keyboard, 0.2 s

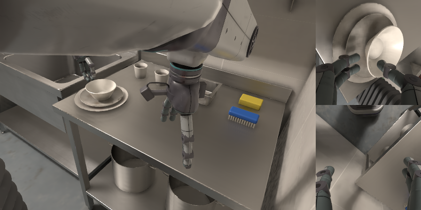R 59 325 360, 0 100 0, -22 0 98, 126, tips 0 -75 146, 12 74 147, -12 74 147. L -293 474 917, 40 81 -43, 55 -59 -59, 31, tips 0 25 145, 12 -24 146, -12 -23 146. Camera 560, 3 56 83, 100 -5 0

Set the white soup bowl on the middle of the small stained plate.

L> a6 r22 w6
